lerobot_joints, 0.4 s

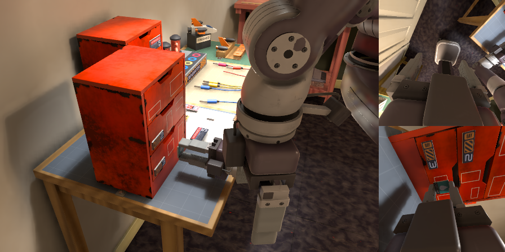R joints -22 73 51 67 48 -98 -82, 493 -194 86, 90 -44 1, -1 0 100, 35. L joints -5 17 16 110 0 36 5, 412 158 271, 0 0 -100, 0 -100 0, 94. Torso joints 825. Base. Camera 514 440 591, -4 -83 -56, -100 6 -1
{"right_j1.pos": -21.5, "right_j2.pos": 72.9, "right_j3.pos": 51.0, "right_j4.pos": 66.7, "right_j5.pos": 47.9, "right_j6.pos": -97.6, "right_j7.pos": -82.0, "right_grip.pos": 37, "left_j1.pos": -5.2, "left_j2.pos": 17.2, "left_j3.pos": 16.4, "left_j4.pos": 110.2, "left_j5.pos": 0.0, "left_j6.pos": 36.2, "left_j7.pos": 5.2, "left_grip.pos": 100, "t1.pos": 825.0, "forward.pos": 0.0, "left.pos": 0.0, "turn_left.pos": 0.0}

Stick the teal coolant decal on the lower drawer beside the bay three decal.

{"right_j1.pos": -16.5, "right_j2.pos": 73.5, "right_j3.pos": 49.3, "right_j4.pos": 65.6, "right_j5.pos": 40.8, "right_j6.pos": -96.9, "right_j7.pos": -84.5, "right_grip.pos": 36, "left_j1.pos": -5.2, "left_j2.pos": 17.2, "left_j3.pos": 16.4, "left_j4.pos": 110.2, "left_j5.pos": 0.0, "left_j6.pos": 36.2, "left_j7.pos": 5.1, "left_grip.pos": 100, "t1.pos": 825.0, "forward.pos": 0.2, "left.pos": -0.1, "turn_left.pos": 0.0}
